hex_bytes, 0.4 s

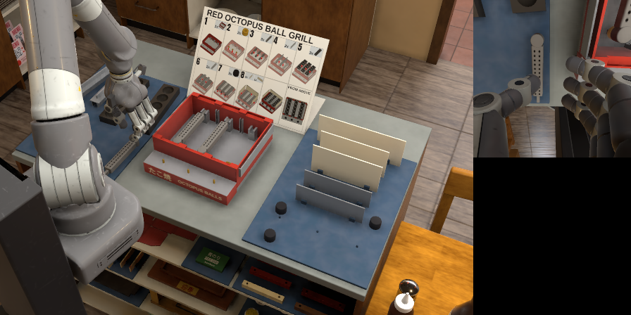R -311 1173 1266, 0 100 0, 88 0 -48, 31, tips 0 -28 176, 30 26 178, 0 26 178, -30 26 178. Base. Camera 2146, -1 72 70, 100 1 0

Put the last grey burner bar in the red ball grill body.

6D1696A3785880E805CB6800800800800800800800800800800800800800800800
